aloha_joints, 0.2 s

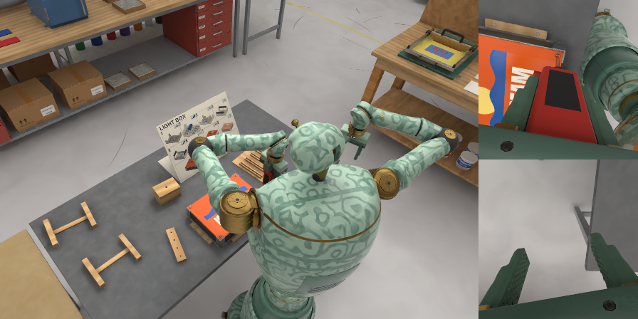R joints 131 76 -115 134 -112 112 -114, 320 -312 310, -1 1 -100, 72 69 0, 66. L joints 89 15 -90 115 -131 111 2, 334 9 215, -1 2 -100, -88 -47 0, 42. Torso joints 393. Base. Camera -502 430 1305, 65 -22 -73, -26 -96 5
[1.557, 0.261, -1.578, 2.004, -2.288, 1.944, 0.028, 0.38, 2.292, 1.322, -2.014, 2.338, -1.963, 1.947, -1.985, 0.60, 0.393, 0.000, 0.000, 0.000]

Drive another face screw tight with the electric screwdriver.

[1.544, 0.269, -1.583, 2.012, -2.302, 1.927, 0.031, 0.29, 2.291, 1.320, -2.014, 2.335, -1.962, 1.946, -1.986, 0.60, 0.392, 0.000, 0.000, 0.000]
